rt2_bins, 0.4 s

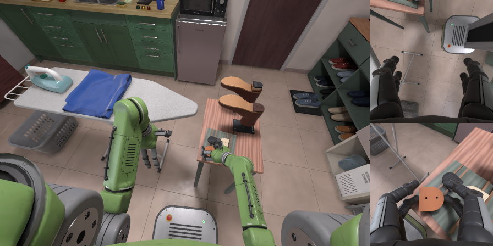R 466 -92 57, 60 41 -68, 57 -82 0, 48, tips 18 -32 147, 18 32 146, -18 35 147, -18 -35 147. L 361 151 226, 3 -13 -99, -100 -2 -3, 126, tips 18 74 147, 18 -74 147, -18 -74 147, -18 74 147. Base. Camera 102 7 813, 56 5 -83, 9 -100 0

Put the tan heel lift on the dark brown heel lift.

0 128 128 153 128 128 128 155 128 128 128 128 128 128 128 126 128 128 130 128 128 128 128 128 128 128 0 128 128 128 128 128 128 128 128 128 128 128 128 128 128 128
